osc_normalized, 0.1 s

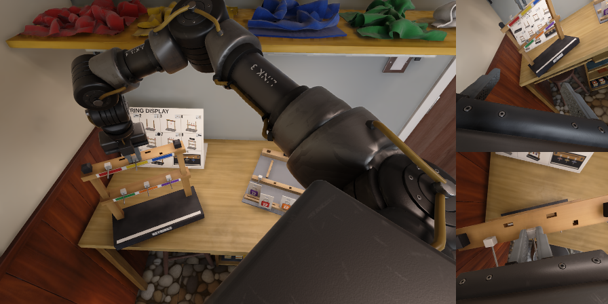R 634 -182 332, 19 -8 -98, -38 -93 0, 15. L 341 138 268, 75 -59 -30, -59 -40 -70, 110. Base. Head -45 46. Camera 106 -57 826, 49 -49 -72, -71 -71 0

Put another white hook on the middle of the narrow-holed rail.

[0.000, 0.000, 0.006, 0.005, 0.000, -0.001, 0.45, 0.000, 0.000, 0.000, 0.000, 0.000, 0.000, -1.00, 0.000, 0.000, 0.000, 0.000, 0.000]
